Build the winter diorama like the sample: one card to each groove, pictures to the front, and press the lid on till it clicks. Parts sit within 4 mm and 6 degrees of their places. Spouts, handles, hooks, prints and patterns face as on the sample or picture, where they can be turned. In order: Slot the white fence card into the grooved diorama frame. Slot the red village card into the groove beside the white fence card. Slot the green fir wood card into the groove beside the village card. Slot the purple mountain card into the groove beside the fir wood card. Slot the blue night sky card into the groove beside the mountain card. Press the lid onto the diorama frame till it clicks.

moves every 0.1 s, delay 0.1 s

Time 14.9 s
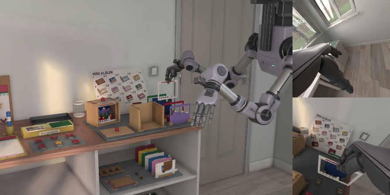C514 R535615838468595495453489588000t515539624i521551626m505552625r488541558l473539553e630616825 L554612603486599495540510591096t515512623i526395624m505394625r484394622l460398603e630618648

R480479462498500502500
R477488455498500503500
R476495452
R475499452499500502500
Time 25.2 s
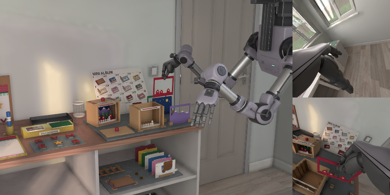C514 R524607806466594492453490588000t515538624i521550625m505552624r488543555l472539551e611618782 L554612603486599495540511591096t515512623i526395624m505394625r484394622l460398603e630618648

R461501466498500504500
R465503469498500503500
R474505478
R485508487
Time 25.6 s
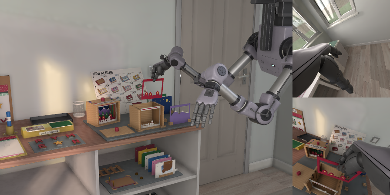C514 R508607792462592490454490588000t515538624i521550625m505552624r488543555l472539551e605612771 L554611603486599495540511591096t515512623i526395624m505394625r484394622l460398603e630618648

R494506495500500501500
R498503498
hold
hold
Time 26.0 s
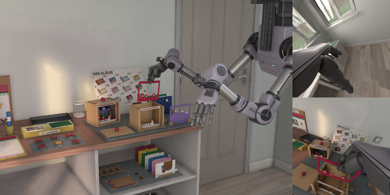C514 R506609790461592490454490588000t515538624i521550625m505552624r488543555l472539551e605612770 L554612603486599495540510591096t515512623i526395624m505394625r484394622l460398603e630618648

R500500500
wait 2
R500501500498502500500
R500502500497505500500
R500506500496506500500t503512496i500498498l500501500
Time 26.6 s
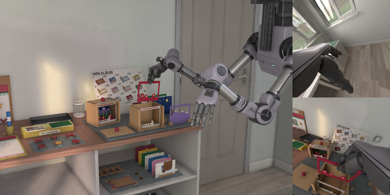C514 R506610790461591490457492590000t515538624i521550625m505552624r488543555l472539551e605612770 L554612603486599495540510591096t515512623i526395624m505394625r484394622l460398603e630618648

R500510500496506500500
R501513501
R501513501
R500511500
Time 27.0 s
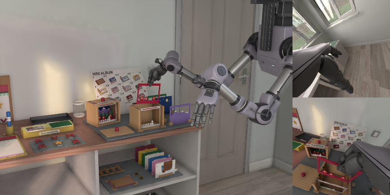C514 R506614790460591488462495592000t515538624i521550625m505552624r488543555l472540551e606613770 L554612603486599495540510591096t515512623i526395624m505394625r484394622l460398603e630618648

R500509500
R501506500
R503504501500500499500
R502501501
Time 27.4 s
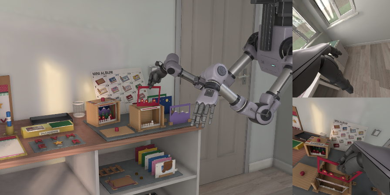C514 R506617790461591488462495592000t515538624i521550625m505552624r488543555l472540551e607614770 L554612603486599495540510591096t515512623i526395624m505394625r484394622l460398603e630618648

R501501501501500499500
R499502500501500498500
R497503498502500497500
R496503497502500496500
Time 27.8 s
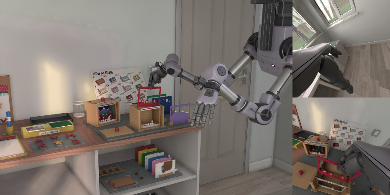C514 R506618790463592490462495592000t515538624i521550625m505552624r488543555l472540551e606613770 L554612603486599495540510591096t515512623i526395624m505394625r484394622l460398603e630618648

R496504497502500496500
R496506498502500497500
R496507498501500498500
R496509498501500498500
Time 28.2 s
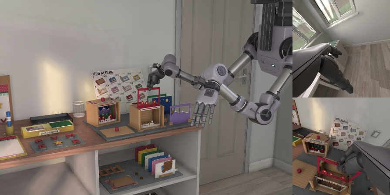C514 R505620789467594492461494592000t515538624i521550625m505552624r488543555l472540551e604611768 L554612603486599495540510591096t515512623i526395624m505394625r484394622l460398603e630618648

R497508499
R498505499
hold
hold
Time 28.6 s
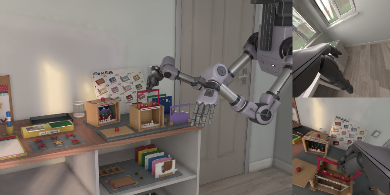C514 R504623789468595493461494592000t515538624i521550625m505552624r488543555l472540551e604611768 L554612603486599495540510591096t515512623i526395624m505394625r484394622l460398603e630618648

hold
R500508500
R500518500500500499500
R500527500
R500531500
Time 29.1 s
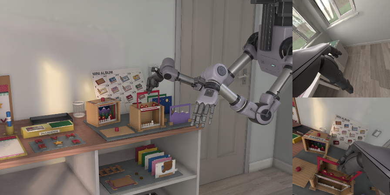C514 R504627789469595493461495592000t515538624i521550625m505552624r488543555l472540551e605612768 L554612603486599495540510591096t515512623i526395624m505394625r484394622l460398603e630618648

R500534500
R500534500
R499530500
R500527500
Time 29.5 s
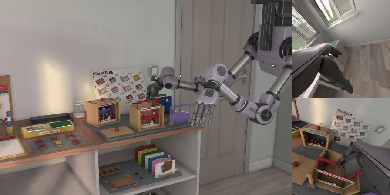C514 R503641789469595493461494592000t515538624i521550625m505552624r488543555l472540551e608615769 L554612603486599495540510591096t515512623i526395624m505394625r484394622l460398603e630618648

R500520500
R500512500
R500505500
R500502500
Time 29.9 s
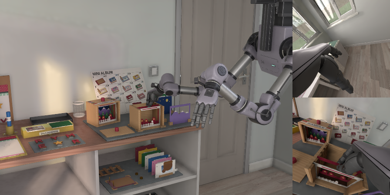C514 R503648789469595493461495592000t515538624i521550625m505552624r488543555l472540551e609616770 L554611603486599495540510591096t515512623i526395624m505394625r484394622l460398603e630618648

hold
hold
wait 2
R500499500t501506498i500499499m500498499
R500497500t500499500i500501500m500499500
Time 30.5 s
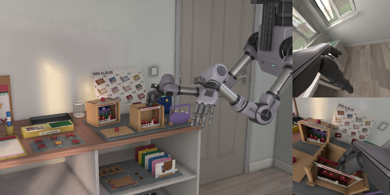C514 R503649789469595493461494592000t515538624i521550625m505552624r488543555l472540551e609616770 L554612603486599495540510591096t515512623i526395624m505394625r484394622l460398603e630618648

R500490500m500501500
R500482501
R501476508t500501500i500503501m500502500
R503475518t501500499i500504501m500502500
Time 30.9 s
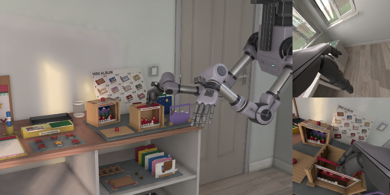C514 R504644789469595493461494592001t514535625i521549625m505553624r488543555l472540551e609615770 L554612603486599495540510591096t515512623i526395624m505394625r484394622l460398603e630618648

R506482533500499500500t501496499i501509501m500505500
R509492544501498501500t500492499i501510499m500509501r500498505l500498504
R511498551501498501500t500489499i502518500m500511501r500499505l501498505
R511500554501498501500t500491499i501510498r500499505l501498506
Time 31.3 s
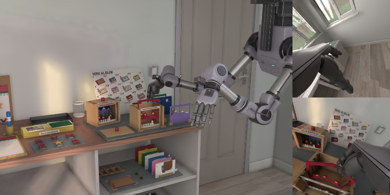C514 R506637804468595493460493591014t515529624i521556626m505560624r488542558l473539553e611618782 L554612603486599495540510591096t515512623i526395624m505394625r484394622l460398603e630618648

R510500557i501507500m500503501r500499505l500499504
R510500557501498500500t500500501i500501500r500499505l500500503
R511500556501498500500t500504501r500499504
R511500556501498501500t500505501l500500501
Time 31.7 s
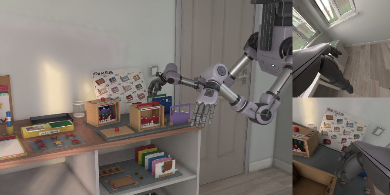C514 R511637827468594493457492590027t515523624i522566625m505566626r489541565l473538559e616618801 L554612603486599495540510591096t515512623i526395624m505394625r484394622l460398603e630618648

R511500557t500504500
R511500557501499501500
R511500556501498501500
R511502554501498501500
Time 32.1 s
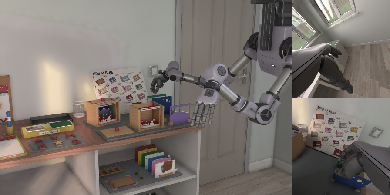C514 R515637851467594493455491589023t515528624i522566625m505565626r489540566l473538559e622614820 L554611603486599495540510591096t515512623i526395624m505394625r484394622l460398603e630618648

R510506551
R509511547501499501500
R506516530
R503517513
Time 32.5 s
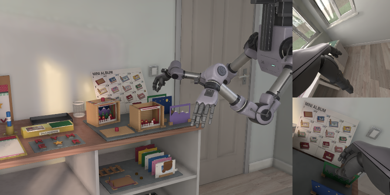C514 R519641871466594493453490588023t515528624i522566625m505565626r489540566l473538559e626609831 L554612603486599495540510591096t515512623i526395624m505394625r484394622l460398603e630618648

R500512502500500500500
R500505500
hold
hold
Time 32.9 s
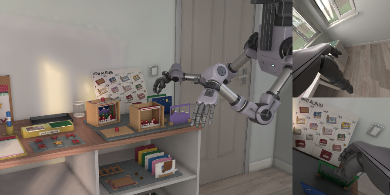C514 R519645873466594493453490588023t515528624i522566625m505565626r489540566l473538559e626610830 L554612603486599495540510591096t515512623i526395624m505394625r484394622l460398603e630618648

hold
R500507500t500503500i500496500m500496500
R500513501t500504500i500495500m500494500
R500517500t500504500i499495500m500494500
R500514500t500504500i499494500m500494500
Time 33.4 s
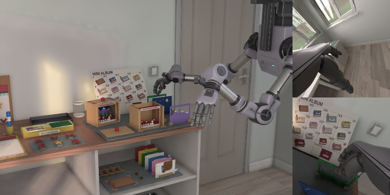C514 R519648873466594493453490588016t515531624i522562625m505561626r489540566l473538559e626611829 L554612603486599495540510591096t515512623i526395624m505394625r484394622l460398603e630618648

R500509500t499504500i499494500m500494500
R500503500t499504500i499494500m500494500
Rt500504500i499494499m500494499
Rt500504500i500495499
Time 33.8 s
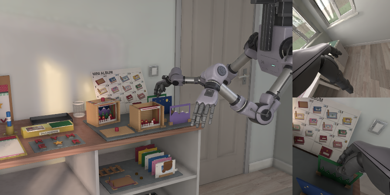C514 R519651873466594493453490588004t515535624i521555626m505554626r489540566l473538559e626611828 L554612603486599495540510591096t515512623i526395624m505394625r484394622l460398603e630618648

Rt500504500i500497500
R500498500t500502500i500499500
R500491500t501506498i500498499m500497499r500500499l500500499
R500481500t501510496i500495497m500495497r500500497l500500497
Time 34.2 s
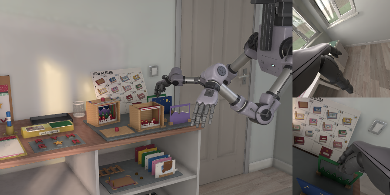C514 R519651873466594493453490588000t515537625i521552626m505552625r489540566l473538559e626611828 L554612603486599495540510591096t515512623i526395624m505394625r484394622l460398603e630618648

R500467500t501511496m500495497
R500458500i500494498m500494497r500500497l500500498
R500454501r500500497l500500498
R500453500l500500498
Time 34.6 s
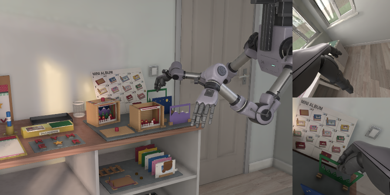C514 R520636873466594493453489588000t515539624i521552625m505550625r489540562l473538556e626607834 L554612603486599495540510591096t515512623i526395624m505394625r484394622l460398603e630618648

R499453498m500495498r500500497l500500498
R499454494
R497459485r500501497l500501498
R495464475
